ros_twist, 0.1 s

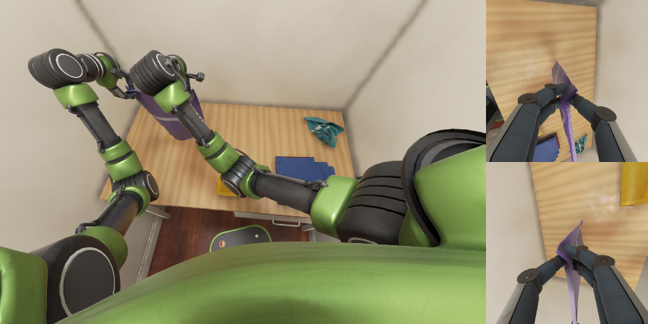R 623 74 1262, 33 -9 -94, -91 24 -34, 0, tips 0 -4 146, 12 4 146, -12 5 147. L 677 275 1261, 33 -9 -94, 84 -44 33, 0, tips 0 4 146, 12 -6 147, -12 -6 147. Base. Head -12 64. Camera 97 -11 1722, 43 -9 -90, -21 -98 0

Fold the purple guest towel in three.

right_twist: {linear: {x: 0.001, y: 0.001, z: -0.030}, angular: {x: 0.00, y: 0.00, z: 0.00}}
right_gripper: {position: 0.000}
right_thumb: {thumb_x: 0.000, thumb_y: 0.000, thumb_z: 0.000}
right_index: {index_x: 0.000, index_y: 0.000, index_z: 0.000}
right_middle: {middle_x: 0.000, middle_y: 0.000, middle_z: 0.000}
left_twist: {linear: {x: -0.001, y: 0.002, z: -0.028}, angular: {x: 0.00, y: 0.00, z: 0.00}}
left_gripper: {position: 0.000}
left_thumb: {thumb_x: 0.000, thumb_y: 0.000, thumb_z: 0.000}
left_index: {index_x: 0.000, index_y: 0.000, index_z: 0.000}
left_middle: {middle_x: 0.000, middle_y: 0.000, middle_z: 0.000}
cmd_vel: {linear: {x: 0.000, y: 0.000}, angular: {z: 0.00}}
head: {pan: 0.00, tilt: 0.00}
